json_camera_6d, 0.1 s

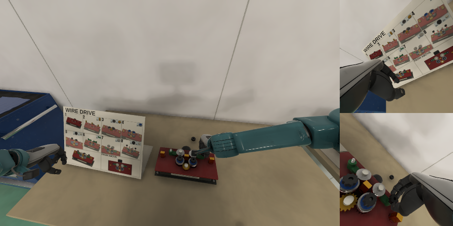R 158 186 569, 0 79 61, 8 -61 79, 15, tips 6 31 123, 24 60 124, 6 61 125. L -408 200 452, 0 79 61, 10 61 -79, 9, tips 15 -29 125, 15 -64 125, 6 -44 74. Base. Camera 598, 0 -79 -61
{"right": {"position": [0.158, 0.186, 0.569], "rotation": [-0.997, -0.046, 0.062, 0.078, -0.610, 0.789], "gripper": 0.015, "thumb": [0.006, 0.031, 0.123], "index": [0.024, 0.060, 0.124], "middle": [0.006, 0.061, 0.125]}, "left": {"position": [-0.408, 0.200, 0.452], "rotation": [0.995, -0.060, 0.083, 0.102, 0.608, -0.787], "gripper": 0.009, "thumb": [0.015, -0.029, 0.125], "index": [0.015, -0.064, 0.125], "middle": [0.006, -0.044, 0.074]}, "base": [0.000, 0.000, 0.000]}

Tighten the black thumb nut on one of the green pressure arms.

{"right": {"position": [0.156, 0.187, 0.568], "rotation": [-0.995, -0.056, 0.076, 0.095, -0.602, 0.793], "gripper": 0.000, "thumb": [0.024, 0.065, 0.108], "index": [0.021, 0.046, 0.118], "middle": [0.005, 0.042, 0.115]}, "left": {"position": [-0.409, 0.200, 0.452], "rotation": [0.995, -0.060, 0.083, 0.102, 0.608, -0.787], "gripper": 0.010, "thumb": [0.015, -0.030, 0.125], "index": [0.015, -0.064, 0.125], "middle": [0.006, -0.044, 0.074]}, "base": [0.000, 0.000, 0.000]}
